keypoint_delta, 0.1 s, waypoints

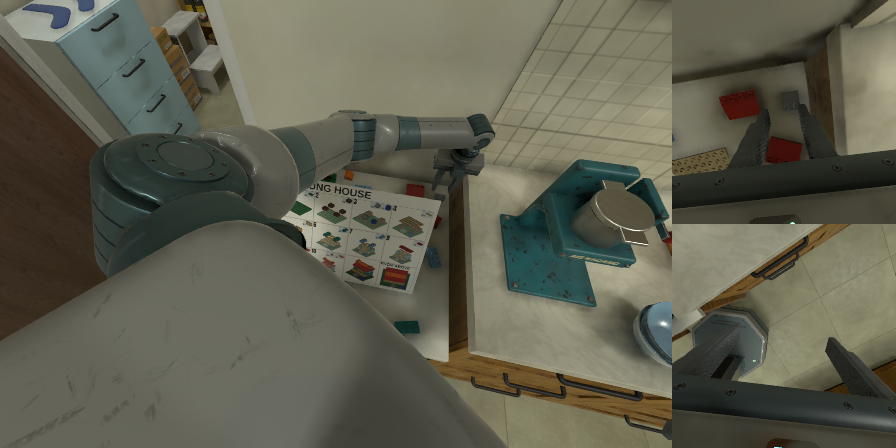R 527 490 -103, 0 100 0, 63 0 -78, 128. L 356 727 587, 2 99 12, 97 0 -23, 42. Base. Head 51 59. Camera 800, 0 85 52, 100 0 0

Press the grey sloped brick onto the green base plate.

R499499500499500499500501501 L512526503502500502502501502 B500500500 E499500
